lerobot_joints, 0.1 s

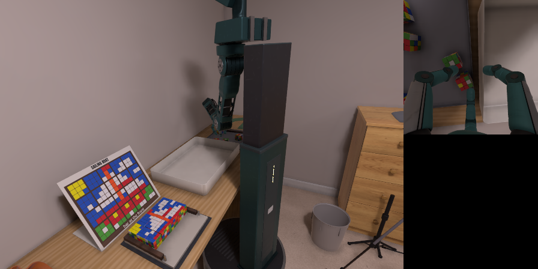R joints 24 13 97 -43 -104 -117, 372 -214 889, -13 2 -99, 23 97 -1, 56, tips 0 -37 153, 31 18 153, -31 18 152. Torso joints 747. Base. Camera -584 768 1443, 71 -60 -38, -66 -75 -7
{"j1.pos": 23.9, "j2.pos": 13.4, "j3.pos": 97.2, "j4.pos": -42.9, "j5.pos": -104.4, "j6.pos": -116.6, "grip.pos": 38, "thumb_x.pos": 0.0, "thumb_y.pos": -36.6, "thumb_z.pos": 152.9, "index_x.pos": 30.9, "index_y.pos": 17.9, "index_z.pos": 152.5, "middle_x.pos": -31.2, "middle_y.pos": 18.0, "middle_z.pos": 152.1, "t1.pos": 746.8, "forward.pos": 0.0, "left.pos": 0.0, "turn_left.pos": 0.0}

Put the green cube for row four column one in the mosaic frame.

{"j1.pos": 30.1, "j2.pos": 18.3, "j3.pos": 86.6, "j4.pos": -41.7, "j5.pos": -100.9, "j6.pos": -112.8, "grip.pos": 37, "thumb_x.pos": 0.0, "thumb_y.pos": -36.6, "thumb_z.pos": 153.0, "index_x.pos": 31.1, "index_y.pos": 17.8, "index_z.pos": 152.5, "middle_x.pos": -30.8, "middle_y.pos": 17.6, "middle_z.pos": 152.0, "t1.pos": 746.8, "forward.pos": 0.0, "left.pos": 0.0, "turn_left.pos": 0.0}
